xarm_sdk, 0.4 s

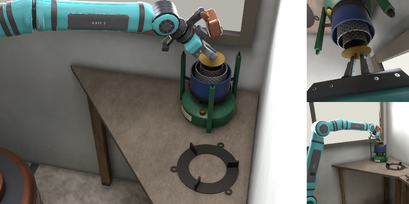R 962 -193 258, 69 -14 -71, 21 98 1, 14. Camera 385 -1230 1184, 24 68 -70, 93 -36 -2
arm.set_servo_cartesian([961.7, -193.4, 258.0, 179.4, 45.0, 167.6])
arm.set_gripper_position(109)

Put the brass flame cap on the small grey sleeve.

arm.set_servo_cartesian([963.6, -194.0, 238.2, 180.1, 45.5, 168.0])
arm.set_gripper_position(0)
